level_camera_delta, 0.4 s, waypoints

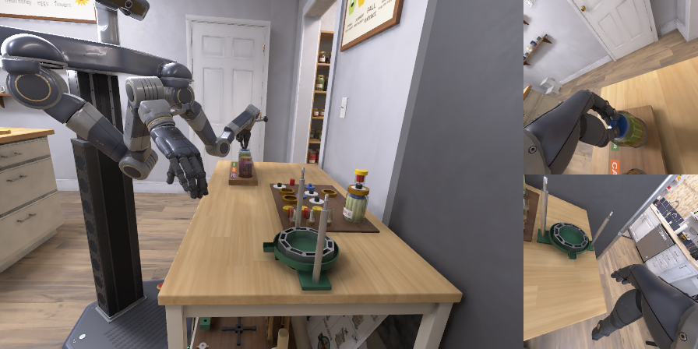R -170 197 552, 0 100 0, 82 0 -57, 96, tips 15 -12 123, 21 106 124, 4 106 125, -13 107 122, -28 104 102. L -89 261 1474, 0 100 -1, 49 0 -87, 7, tips 15 -34 124, 25 -56 126, 6 -55 125, -10 -43 56, -22 -42 51. Base. Camera 406, 1 28 96, 100 -5 0

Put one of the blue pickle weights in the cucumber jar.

L499505501500500500493t503487496i497509496m500504498r500500500l500500500 B500500500
